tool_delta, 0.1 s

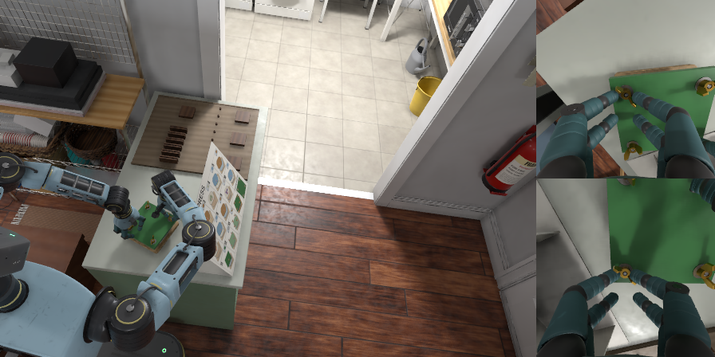R -255 1247 655, 0 100 0, -90 0 44, 11, tips 20 -14 130, 19 13 129, -19 18 131, -19 -18 131. L -393 1246 579, 0 100 0, 56 0 83, 17, tips 18 16 129, 19 -17 131, -19 -18 131, -19 18 131. Base. Camera 2142, 8 83 56, 100 -9 0

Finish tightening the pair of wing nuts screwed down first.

R504510487500500431492t501502499i500495498m500500500r500500500 L504510488500500430503t500501500i500499500m500500500r500500500 B500500500
